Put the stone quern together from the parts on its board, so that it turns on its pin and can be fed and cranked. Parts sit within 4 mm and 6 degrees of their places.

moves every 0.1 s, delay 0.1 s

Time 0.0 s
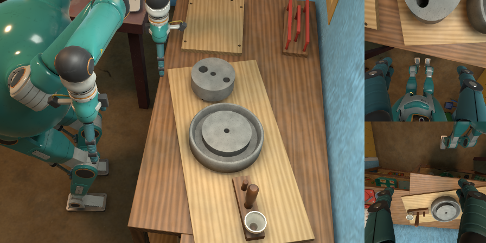C555 R444704386500600500495500600126t500425646i512574647m488574647e452668457 L479741485501600500504500400126t500575645i512426647m488426647e465695558

hold
R499497500e512510494 L500497500e501504499
R499492500e526521484 L500491500e503508497
R500490499e529524478 L500489500e503508496
R501493499e521519482 L500494500e504509496
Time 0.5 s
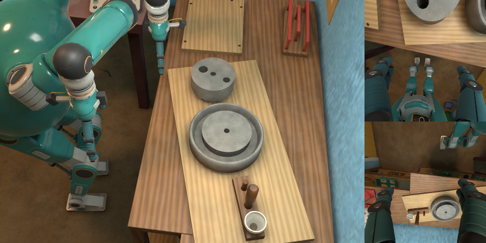C555 R444701387500600500495500600126t500425646i512574647m488574647e457673454 L479738485501600500504500400126t500575645i512426647m488426647e466697558

R501498500e510511491 L500500500e503510497
hold
hold
R500500500
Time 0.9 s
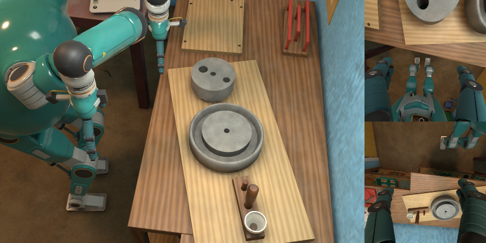C555 R444700386500600500495500600126t500425646i512574647m488574647e463678449 L479738485500600500505500400126t500575645i512426647m488426647e467700556

hold
B501499500
B502495500
B505489501
B508483501
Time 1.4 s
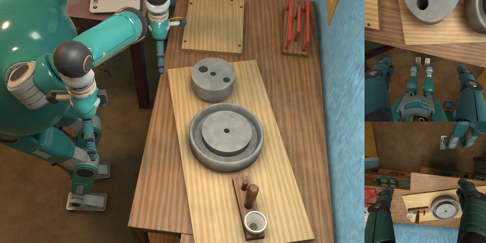C555 R445700386500600500495500600126t500425646i512574647m488574647e463678449 L479738485501600500505500400126t500575645i512426647m488426647e467700556

B510478502
B512474502
B514470502
B516467502
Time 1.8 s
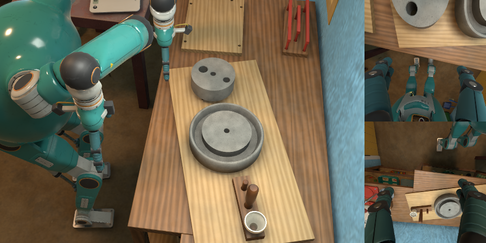C555 R450700377500600500494500600126t500425646i512574647m488574647e468678440 L484738476501600500505500400126t500575645i512426647m488426647e471700547

B517465502
B517465502
B516465503
B516465503
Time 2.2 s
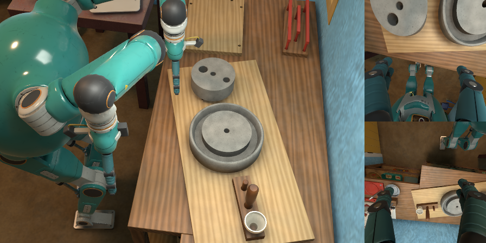C555 R459700363500600500494500600126t500425646i512574647m488574647e476678426 L492738462500600500506500400126t500575645i512426647m488426647e479700534

B515467502
B514470502
B513474502
B511478502
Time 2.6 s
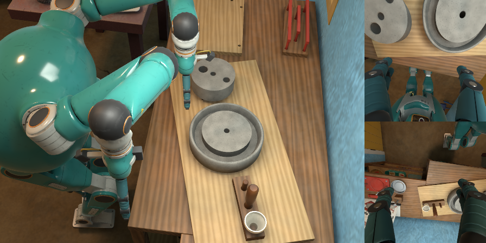C555 R467700350500600500493500600126t500425646i512574647m488574647e484678413 L500738449500600500506500400126t500575645i512426647m488426647e486700520

B508483501
B505489501
B502494500
hold
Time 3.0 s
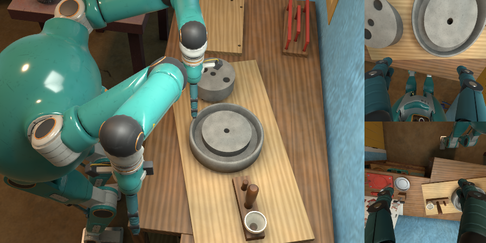C555 R472700342500600500492500600126t500425646i512574647m488574647e488678406 L504738442500600500507500400126t500575645i512426647m488426647e490700513

hold
hold
hold
hold
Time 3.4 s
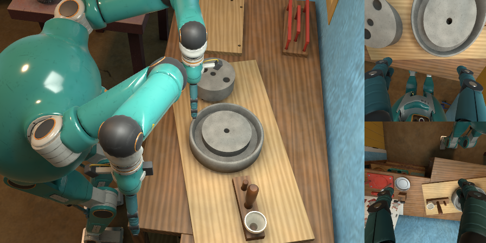C555 R471700342500600500492500600126t500425646i512574647m488574647e488678406 L504738442500600500507500400126t500575645i512426647m488426647e490700513

hold
R501501501500499500500t500501500i500499500m500499500 L500500501500499500500
R508504504500496500500t500509500i500491500m500491500e496498510 L502502509499491502500e497493511
R516509509500491500500t500512500i500488500m500488500e491496521 L503504517498483504500e493485522
R524514515500485500500t500511500i500489500m500489500e485493530 L505505524498477505500e491486528
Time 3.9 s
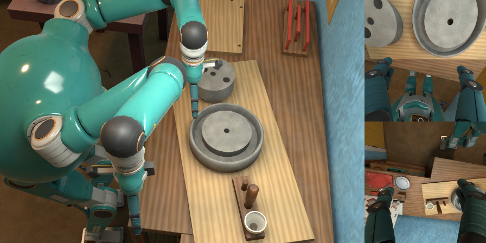C555 R473701343500600500490500599126t500428646i512571647m488571647e488678407 L504738443499600499512500401126t500575645i512426647m488426647e489699515

R531518519500481500500t500508499i500490499m500490499e481492533 L505506527497473506500e492496529
R536519521500479500500t500506500i500489500m500489500e486501530 L505506528497472507500
R539521522499478500500t500506500i500489500m500489500e494512524 L506506528497472507500
R540522522500477499500t500506500i500488500m500488500e496513520 L506506528497472506500
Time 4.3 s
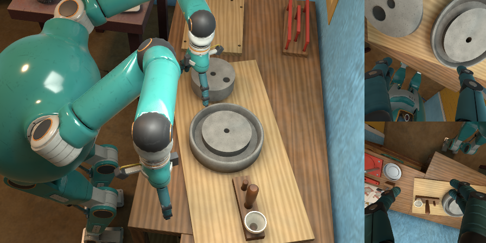C555 R486708351499600500464499593098t500441646i512556647m488556647e481676420 L506740454492599493548498412126t500575645i512426647m488426647e486697527

R539522523500477499500t500507500i500489500m500489500e492506518 L505506528496472505500
R538521523500477499500t500508500i500489500m500489500e493505515 L505507528495472505500
R539521523500477499500t500509500i500488500m500488500e497509512 L505506528494472504500
R539522522500478500500t500509500i500488500m500488500 L505506528494472503500e481510535
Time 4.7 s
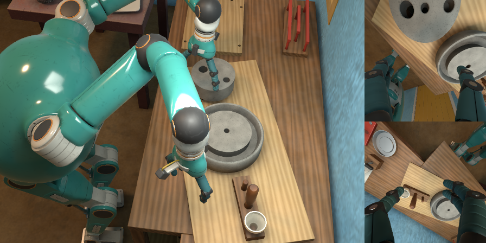C555 R503718360500600500434500575077t500448646i512542647m488542647e479680428 L508743466489598483580499441126t500575645i512426647m488426647e480699541

R539522522500477500500t500509500i500488500m500488500 L505506528494472503500
R539522522500477499500t500509500i500488500m500488500 L504506528494472503500
R539521522500477499500t500511500i500494500m500494500 L504505528494472502500
R538522522501477499500t500512500i500495500m500495500 L504507528493472500500
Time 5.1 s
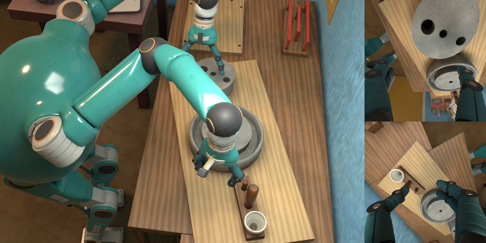C555 R520727370499600500413499548052t500459646i512528647m488528647e480687431 L511746478495595470598499480126t500575645i512426647m488426647e470703556

R539522522501477499500t500512500e506510498 L504507528493472499500
R538523522500477499500t500503499i500496499m500496499e507509496 L504506527493473499500
R535525519500478499500t500511497i500490497m500490497 L504507526493473498500
R526531513500485499500t500504499i500498499m500498499 L503510522494472498500
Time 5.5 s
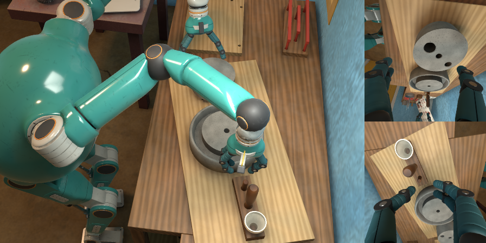C555 R537737380499600500401500515035t500472646i512523647m488523647e483691430 L513748490510591460598499522126t500575645i512426647m488426647e456703568

R516532507500492499500t500511497i500494498m500494498 L504511516494474499500
R507533502t500499501i500505501m500505501 L505515509496484500500
R503531498 L506517503498494500500
R501525497t500496502i500505502m500505502 L505515499
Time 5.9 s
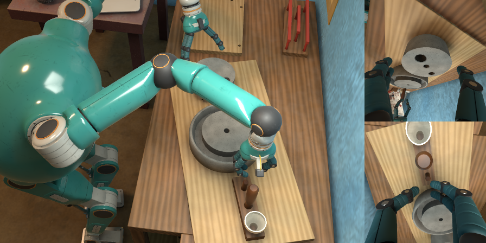C555 R545752384500600500400500500024t500479644i512520645m488520645e486701429 L515754497526587459584500554126t500575645i512426647m488426647e447704574

R500516498 L504511498
R499507499 L502506498
hold
R500500500
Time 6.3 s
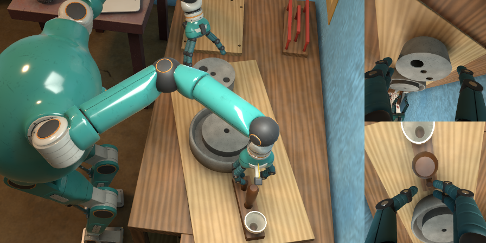C555 R545758383500600500400500500030t500476645i512523647m488523647e486703430 L517758497526587459584501555126t500575645i512426647m488426647e448705573

hold
hold
R497506501t500504500i500495500m500495500
R495512502500499500500t500505500
R496515502t500505500i500495500m500495500
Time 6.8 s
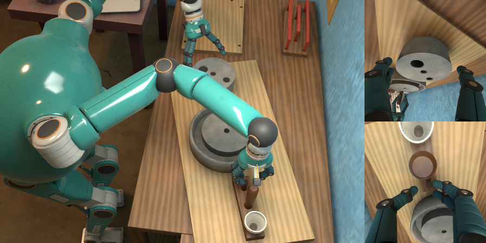C555 R544760383500600500400500500027t500478645i512521647m488521647e486703430 L517758496526587459584501555126t500575645i512426647m488426647e448705573

R498515501t500503499i500497499m500497499
R499513500t500501500i500499500m500499500
R500511500
R500506500
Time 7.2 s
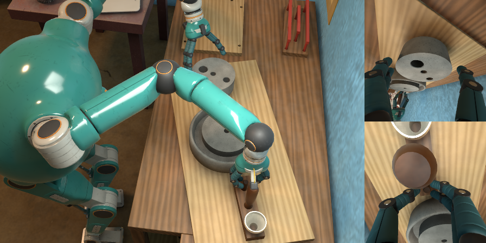C555 R543766384500600500400500499019t500481645i512518646m488518646e486707432 L517758496526587459584501555126t500575645i512426647m488426647e448705573

hold
hold
Rt500504500i500495500m500495500
Rt500505500
Ri500494500m500494500
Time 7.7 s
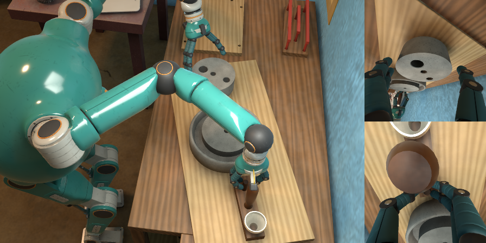C555 R543767384500600500400500499014t500484645i512515647m488515647e486707432 L517758496526587459584501555126t500575645i512426647m488426647e448705573

Rt500505500i500494500m500494500
Rt500505500i500494500m500494500
Rt500499500i500499500m500494500
Rt500504498i500496498m500496498
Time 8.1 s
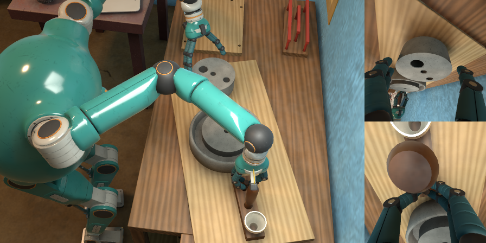C555 R543767384500600500400500499007t500487646i512511648m488511648e486707432 L517758496526587459584501555126t500575645i512426647m488426647e448705573

Rt500510495i500493496m500494496
Rt500513494i500492496m500493496
Rt500509496i500494497m500495497
Ri500495498m500494497
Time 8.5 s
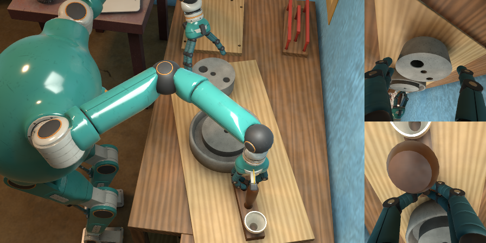C555 R543767384500600500400500499005t500488645i512509646m488510646e486707432 L517758496526587459584501555126t500575645i512426647m488426647e448705573

Rt500508497m500493497
Ri500494498
Rt500509497
R500497500
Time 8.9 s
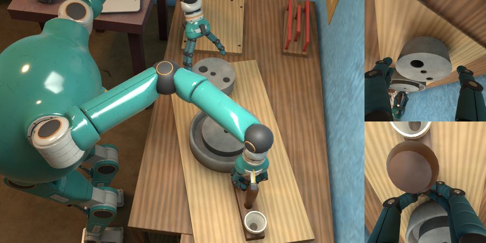C555 R543767384500600500400500499005t500488645i512510646m488510646e486707432 L517758496526587459584501555126t500575645i512426647m488426647e448705573

R500492500t500509496m500492497
R500486500i500493497
R500480500t500510496e499486498
R500472502m500491497
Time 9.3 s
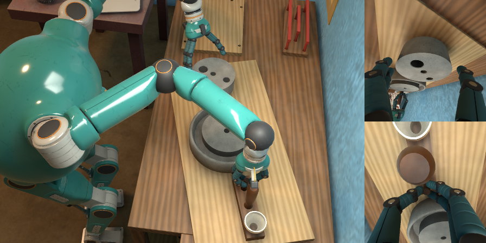C555 R543763384500600500400500499005t500488645i512510646m488510646e486706432 L517758496526587459584501555126t500575645i512426647m488426647e448705573

R499466506i500492497
R496470519
R493477533t500510495m500490496
R490487544t500511495
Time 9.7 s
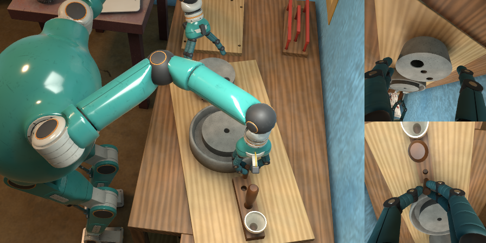C555 R542750389500600500400500499005t500488645i512510646m488510647e483699433 L517758496526587459584501555126t500575645i512426647m488426647e448705573

R488496548
R488501549e474501526
R489501546e476495521
R491502540e480495516
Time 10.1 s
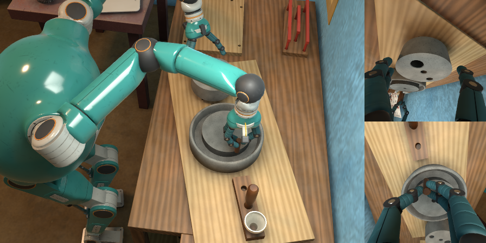C555 R536748412500600499400500499004t500489645i512510646m488510647e470698446 L517758497526587459584501555126t500575645i512426647m488426647e448705573

R492504533
R494505524
R497503515e492498505
R499502508501500500500
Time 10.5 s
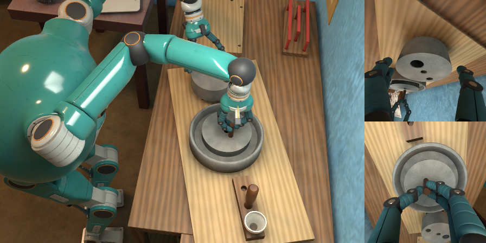C555 R534749423500600499400500499004t500489645i512510646m488510647e465699450 L517758497526587459584501555126t500575645i512426647m488426647e448705573

hold
hold
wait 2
R499498500
R498496502
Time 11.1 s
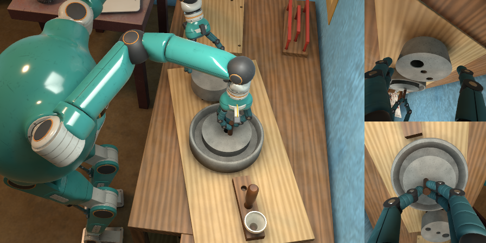C555 R534750424500600500400500499004t500489645i512510646m488510647e464698451 L517758496526587459584501555126t500575645i512426647m488426647e448706573

R497496505500500501500
R496498508500500502500e496494501
R496501508e496493501
R497503505501500501500e497493500
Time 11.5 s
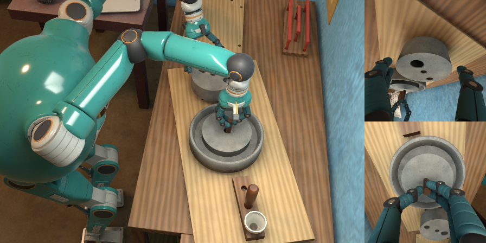C555 R532748426499600500400499499004t500489645i512510646m488510647e463697451 L517758496526587459584501555126t500575645i512426647m488426647e448705573

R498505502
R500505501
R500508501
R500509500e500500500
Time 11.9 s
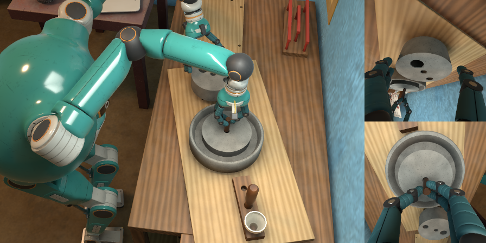C555 R532750427498600501400498499004t500489645i512510646m488510647e462695451 L517758496526587459584501555126t500575645i512426647m488426647e448705573

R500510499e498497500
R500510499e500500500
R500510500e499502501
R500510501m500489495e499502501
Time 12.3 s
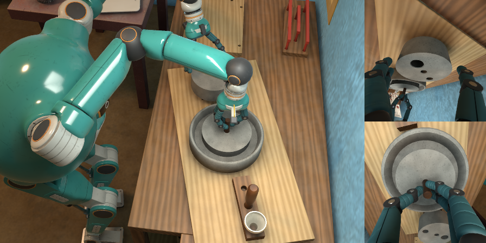C555 R532755427498600501400498499004t500489645i512509646m488510647e462696451 L517758496526587459584501555126t500575645i512426647m488426647e448705573

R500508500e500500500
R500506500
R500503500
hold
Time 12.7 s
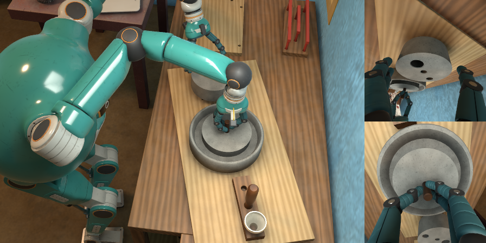C555 R532758427498600501400498499004t500489645i512509646m488510646e463696452 L517758496526587459584500555126t500575645i512426647m488426647e448705573

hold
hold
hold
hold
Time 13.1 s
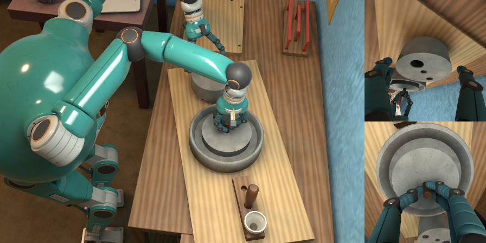C555 R532758428498600501400498499004t500489645i512509646m488510646e462696452 L517758496526587459584501555126t500575645i512426647m488426647e448705573

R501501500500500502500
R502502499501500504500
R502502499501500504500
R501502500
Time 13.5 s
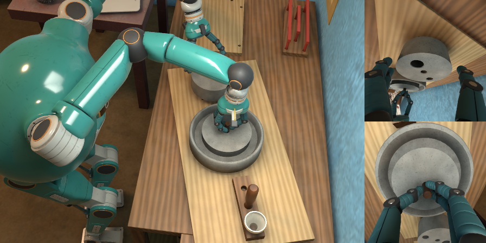C555 R532759427495600501400495499004t500489645i512509646m488510646e464696450 L517758497526587459584501555126t500575645i512426647m488426647e448705573

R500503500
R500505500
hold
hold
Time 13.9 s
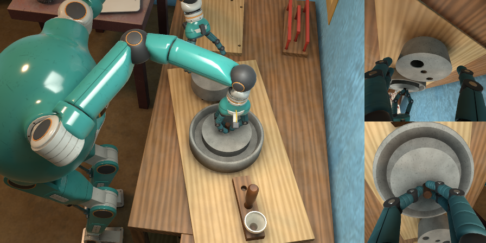C555 R532760427493600502400493499004t500489645i512509646m488510646e465697450 L517758497526587459584501555126t500575645i512426647m488426647e448705573

hold
Rt500510495i500495498
Rt500496502i500509503m500504501
Rt500463505i500538505m500538505
Rt500433498i500573496m500573495
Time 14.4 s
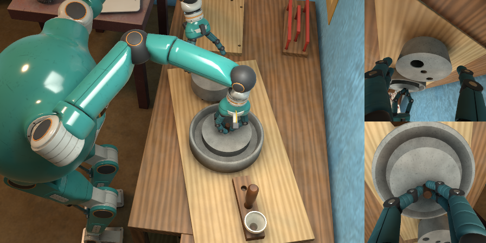C555 R532760427493600502400493499009t500486646i512513647m488513647e465697450 L517758496526587459584501555126t500575645i512426647m488426647e448705573

Rt500422483i500574486m500575486
R500504500t500442480i500552482m500552482
Rt500470483i500526486m500526486
Rt500486489i500516488m500516488
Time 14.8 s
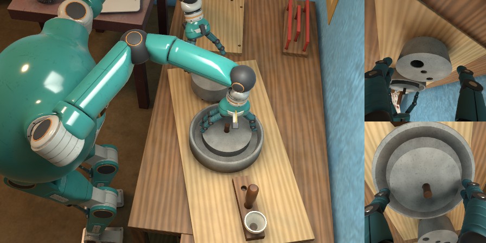C555 R532760427493600502400493499126t500412637i512586640m488587640e465697450 L517759496526587459584501555126t500575645i512426647m488426647e448705573

Ri500510492
hold
Rm500502498
Lt500503499i500497499m500497499
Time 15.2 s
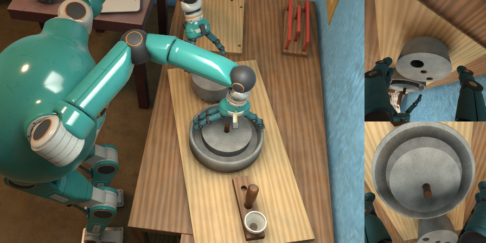C555 R532760427493600502400493499126t500398626i512601629m488601629e465697450 L517758496526587459584501555126t500575645i512426647m488426647e448705573

Lt500511494i500489495m500489495
Lt500520487i500480488m500480488
Lt500524482i500476484m500476484
Lt500517485i500481486m500481486
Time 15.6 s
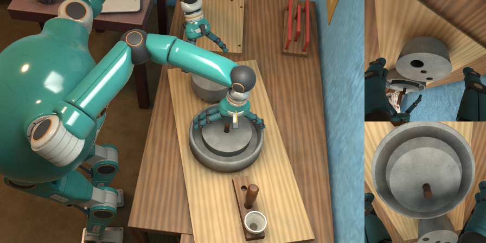C555 R532760427493600502400493499126t500398626i512601629m488601629e465697450 L517758496526587459584501555126t500589637i512412640m488412640e448705573

hold
hold
Lt500501499
Rt500502501i500498501m500498501 Lt500499501i500502501m500502501
R500494505502498500500t500510509i500489507m500489507 L500499500t500490509i500511507m500511507
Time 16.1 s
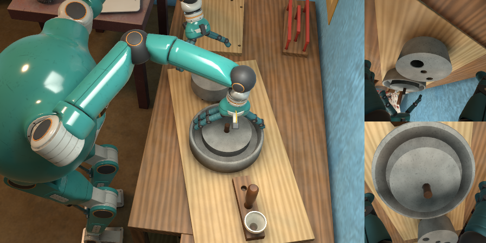C555 R532760427493600502400493499126t500398626i512601629m488601629e465697450 L517758496526587459584501555126t500602626i512398629m488398629e448705573

R499486513505496500500t500501501i500499501m500499501 L499498500t500497503i500502502m500502502
R499479524508492501500t500500501i500499500m500499500 L499497501i500501501m500501501
R500475535511489502500t500505504i500496502m500496502 L499497501t500494505i500504502m500504502
R501478543515486503500t500506505i500495502m500495502 L499497501t500494505i500504502m500504502
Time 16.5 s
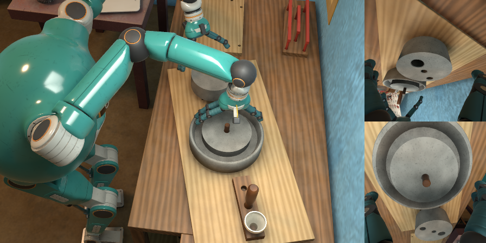C555 R532755433492599508401493492126t500402629i512597632m488597632e465694449 L516758497526587459584501555126t500597630i512402632m488402632e448705573

R502486549518483503500t500507505i500495503m500495503e508487489 L499497500t500494505i500504502m500504502
R502496552520482503500t500503502i500499501m500499501 L499498500t500497502i500504502m500504502
R502503553520483503500t500506504i500495503m500496503 L499498500501500499500
R501510548518485503500t500499499i500499500m500499500e516516493 Lt500494503i500502501m500502501
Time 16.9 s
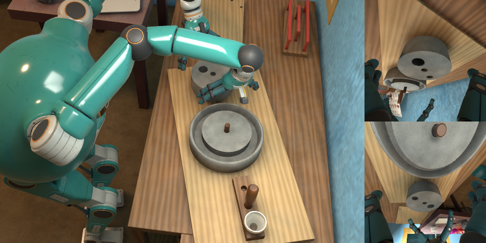C555 R532748454483594529406494467126t500408634i512592635m488591635e468689445 L516756497526587459584500555126t500591635i512408635m488408635e447704574

R500514539515487503500t500504502i500496502m500496502e515520494 L500498501t500486507i500509504m500508504
R497516527511490502500t500499500i500501500m500499501 Lt500500501i500501501m500501501
R496514515507494501500t500504503i500497502m500496502 L500499500t500497502i500505503m500505503
R497509506t500508505i500494504m500493504 Lt500507496i500497499m500498499
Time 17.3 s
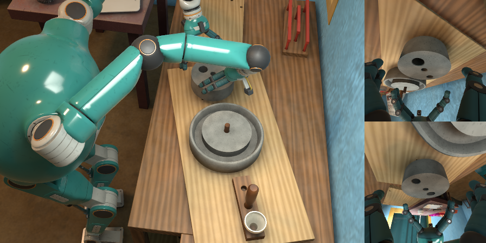C555 R531754472472585544415499448126t500411636i512589636m488588637e473696443 L516756497527588460584499555126t500583640i512414638m488413638e447704574

R499504502t500499500i500500501m500501500 Lt500505497
Ri500502499 L500500500
Rt500495497
hold
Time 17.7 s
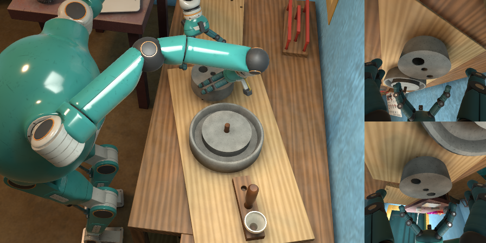C555 R530756473471584546416500446126t500412638i512588638m488587638e474697443 L516756497527587460584499555126t500589636i512412637m488412637e447704574

hold
hold
R497509504t500501500i500499500m500499500 L502508496t500499500i500501500
R495517508t500504503i500496503m500496503 L504517492500501501500t500495503i500502502m500501501
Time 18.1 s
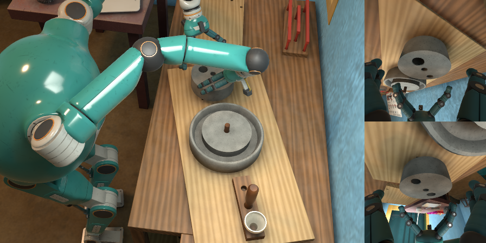C555 R530756473471584546416500446126t500410636i512589637m488589638e474697443 L516756497527587460584499555126t500590636i512411637m488412637e447704574

R494520510i500498501m500496502 L506520491t500487507i500509505m500507504
R495517509t500511506i500492504m500491505 L506518492t500497502i500503503m500503503
R495515508t500503502i500499501m500497502 L504515492t500497502i500504502m500503502
R496512506t500510505i500493504m500492504 L503512494t500489505i500510505m500510505
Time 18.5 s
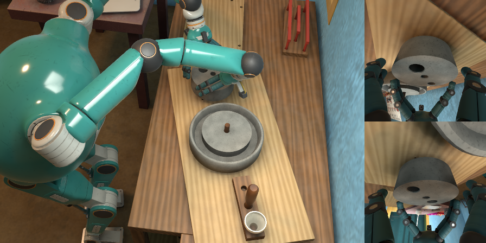C555 R528764477470584546416500446126t500417641i512584640m488582641e472701446 L518764493526588460584500554126t500582640i512416641m488415640e452708572

R497507503t500496498i500501500m500503499 L502507497t500503499i500499500m500500501
L501503499m500498499
Lt500508496
R500500500t500503502i500498501m500496502 Lt500497502i500504503m500504503
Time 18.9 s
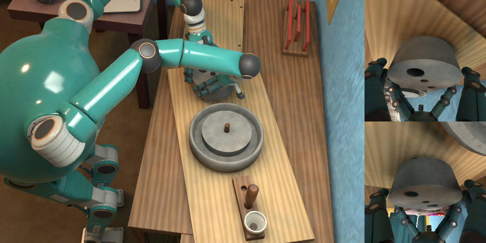C555 R527767479471584546416500446126t500416640i512583641m488583641e471703447 L519767492526588460584500554126t500584640i512417641m488417641e454710571

Ri500497502m500494503 Lt500493504i500507504m500504503
Rt500505503 Lt500492504i500507504m500505503
Rt500504502i500498502m500496502 Lt500495503i500508503m500507504
Rt500503502i500497502m500502499 Lt500502499i500507502m500502501
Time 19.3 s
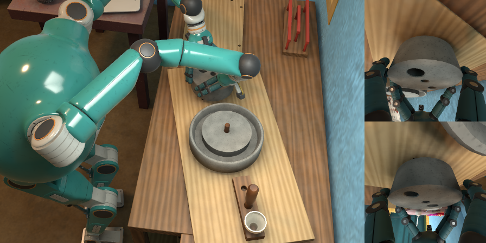C555 R527767479471584546416500446126t500420642i512581642m488580643e471703447 L519767492526588460584500554126t500579643i512422645m488419643e454710571

Ri500496502m500502499
Rt500498499i500496503 L500500500i500506501
Ri500496502 Li500503500
Ri500496503 Lt500488505i500509503m500511504
